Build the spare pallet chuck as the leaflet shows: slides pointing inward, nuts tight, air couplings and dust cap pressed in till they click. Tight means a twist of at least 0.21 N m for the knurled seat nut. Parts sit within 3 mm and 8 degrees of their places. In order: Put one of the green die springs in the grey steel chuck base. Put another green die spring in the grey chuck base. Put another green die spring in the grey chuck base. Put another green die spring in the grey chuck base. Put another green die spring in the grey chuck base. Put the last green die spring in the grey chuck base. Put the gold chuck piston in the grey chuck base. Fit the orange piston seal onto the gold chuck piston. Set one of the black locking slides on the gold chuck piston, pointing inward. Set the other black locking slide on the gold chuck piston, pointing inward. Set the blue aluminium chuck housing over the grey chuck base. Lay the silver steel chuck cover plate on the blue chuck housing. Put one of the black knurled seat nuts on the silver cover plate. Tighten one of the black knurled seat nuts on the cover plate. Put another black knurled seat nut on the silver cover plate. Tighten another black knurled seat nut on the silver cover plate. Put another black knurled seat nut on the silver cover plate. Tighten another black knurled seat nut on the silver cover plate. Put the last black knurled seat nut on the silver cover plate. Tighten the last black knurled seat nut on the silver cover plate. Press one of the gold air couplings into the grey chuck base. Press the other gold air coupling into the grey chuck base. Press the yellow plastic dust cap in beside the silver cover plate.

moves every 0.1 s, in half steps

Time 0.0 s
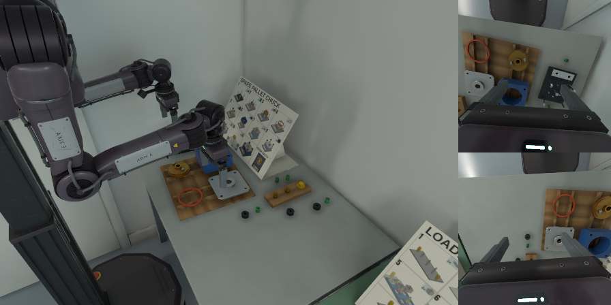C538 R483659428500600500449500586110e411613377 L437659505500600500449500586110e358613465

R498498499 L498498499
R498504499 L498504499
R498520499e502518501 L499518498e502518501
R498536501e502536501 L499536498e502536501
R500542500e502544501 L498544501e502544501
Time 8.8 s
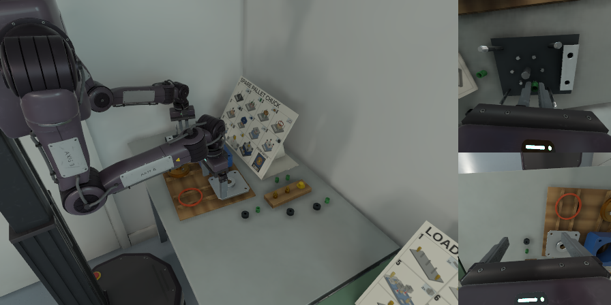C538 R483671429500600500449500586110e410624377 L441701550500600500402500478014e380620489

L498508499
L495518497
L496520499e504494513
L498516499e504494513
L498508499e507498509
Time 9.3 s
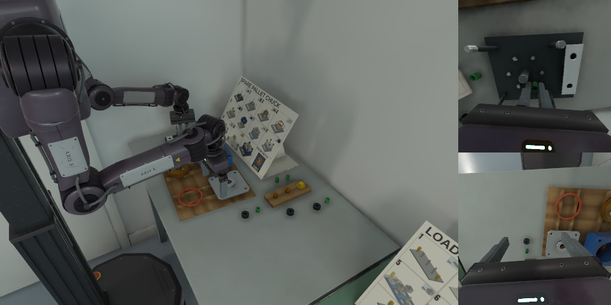C538 R483671429500600500449500586110e411624377 L441705550500600500402500478014e380619490

L499500498
hold
hold
L498498499498500501510
L498498499498500501509
hold
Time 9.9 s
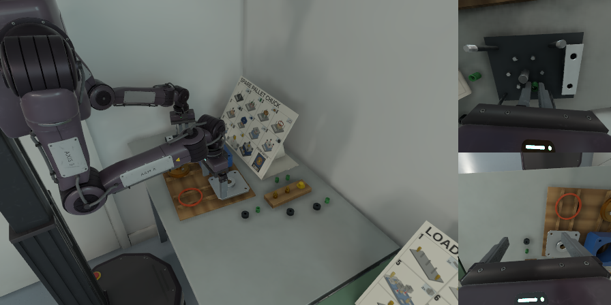C538 R483671429500600500449500586110e411624377 L441705550500600499402500478015e381619490

L499498498
hold
hold
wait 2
L499484498
L499468498
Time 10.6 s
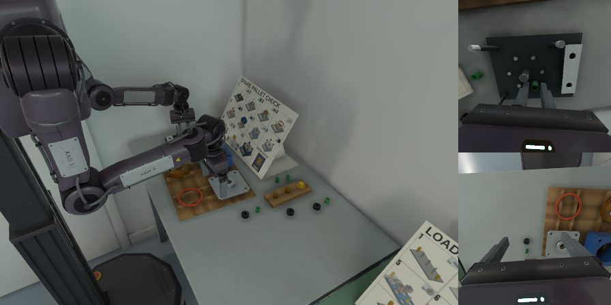C538 R483671429500600500449500586110e411624377 L441703550500600499402500478023e380619490

L498448499502498499500
L497430497
L495414491500496500500
L489404484498494501500
L482402472498492501500
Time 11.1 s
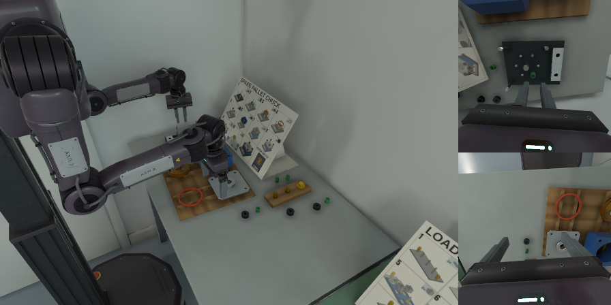C538 R483671429500600500449500586110e410624377 L439681548500600500403500474023e375621486

L475410457500492500500
L464430439500494500500
L454450424
L449472415499502502500
L447490409499506502500
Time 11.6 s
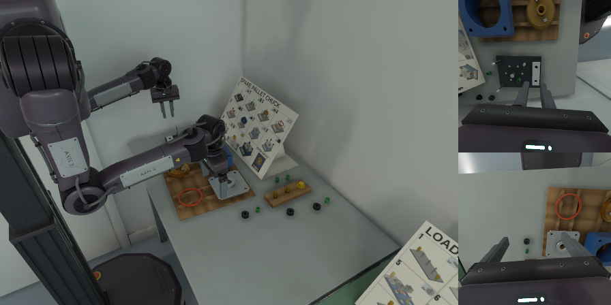C538 R483671429500600500449500586110e411624377 L429667529500600500404500473023e360624475

L445498407498508501500
L445500407500512500500
L445500409500516500500e423482449
L443500410498522501500
L446500413498528501500
